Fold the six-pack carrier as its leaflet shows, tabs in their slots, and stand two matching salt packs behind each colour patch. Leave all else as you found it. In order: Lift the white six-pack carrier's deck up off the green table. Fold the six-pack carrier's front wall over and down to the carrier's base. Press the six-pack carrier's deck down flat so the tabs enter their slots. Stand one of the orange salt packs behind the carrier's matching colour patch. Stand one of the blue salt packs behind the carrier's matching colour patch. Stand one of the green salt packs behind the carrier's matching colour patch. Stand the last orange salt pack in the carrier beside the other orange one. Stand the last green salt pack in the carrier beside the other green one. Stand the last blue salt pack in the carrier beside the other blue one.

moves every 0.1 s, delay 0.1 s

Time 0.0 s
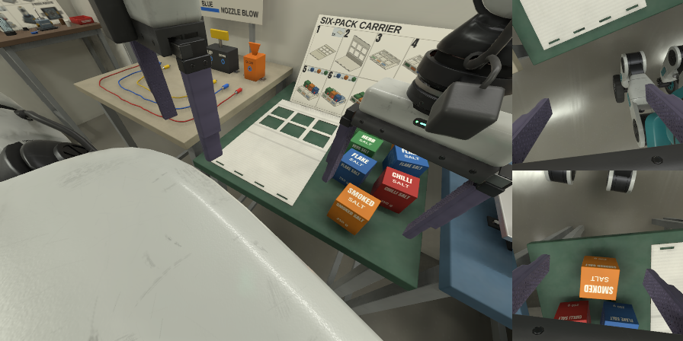C549 R545568293500600500433500574128e591514235 L474548313500600500567500426128e401499312 E548548

hold
R500498500 L500498500
R500494500e500494500 L500494500e500494500
R500489500e500488500 L500489500e500488500
R500484500e500483500 L500484500e500483500
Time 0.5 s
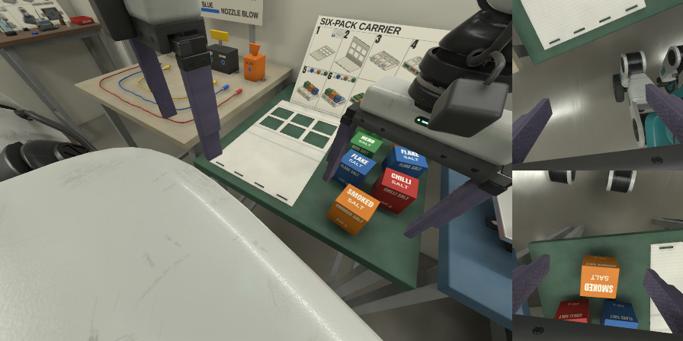C549 R545568293500600500433500574128e591515235 L474547313500600500567500426128e401499312 E548548

R500479500e500480500 L500479500e500480500
R500474500e499477500 L500474500e501477499
R500475500e499478500 L500475500e501478499
R500480500e500481500 L500480500e500480500
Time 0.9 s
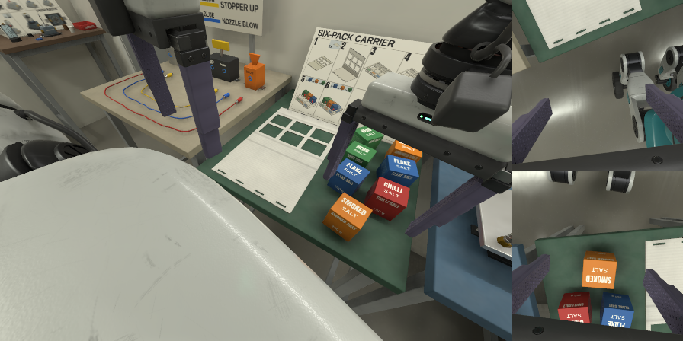C549 R546566293500600500433500574128e591515235 L474546313500600500567500426128e402499312 E548548

R500480500e500480500 L500481500e500480500
R500481500e500480500 L500481500e500480500
R500481500e500480500 L500480500e500480500
R500480500e500480500 L500479500e500480500
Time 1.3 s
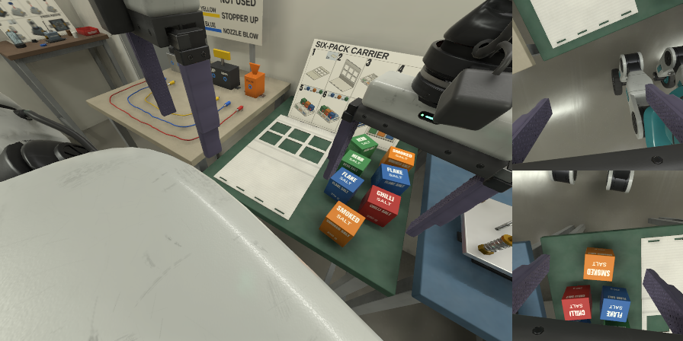C549 R546567293500600500433500574128e591515235 L474546313500600500567500426128e402499312 E548548

R500480500e500480500 L500480500e500480500
R500480500e500480500 L500481500e500480500
R500480500e500480500 L500480500e500480500
R500480500e500480500 L500480500e500480500
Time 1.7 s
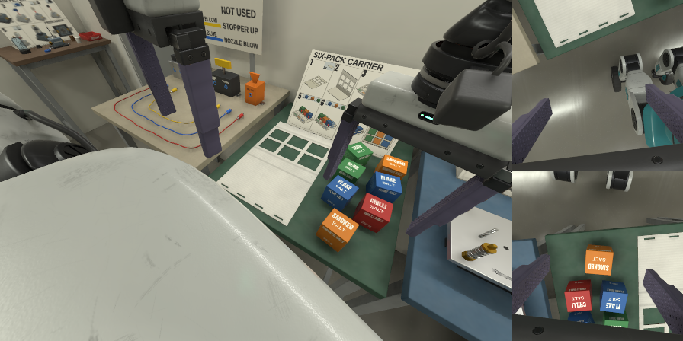C549 R546566293500600500433500574128e591515235 L474546313500600500567500426128e402499312 E548548

R500480500e500480500 L500481500e500480500
R500480500e500480500 L500480500e500480500
R500481500e500480500 L500480500e500480500
R500481500e500480500 L500481500e500480501
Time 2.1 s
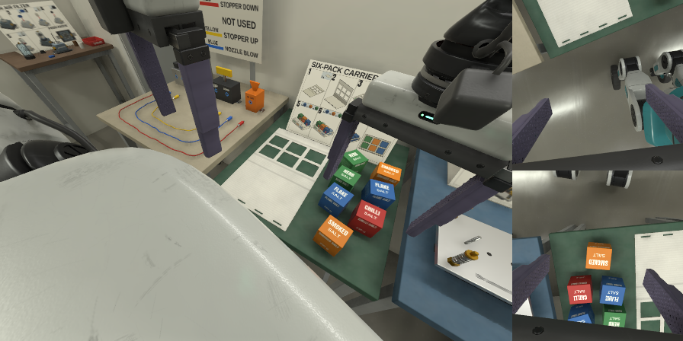C549 R546566293500600500433500574128e591515235 L474546313500600500567500426128e401499311 E548548

R500481500e500480500 L500481500e500480501
R500483500e501481500 L500482500e500481501
R500487500e501484500 L500487500e499484502
R500493500 L500493500
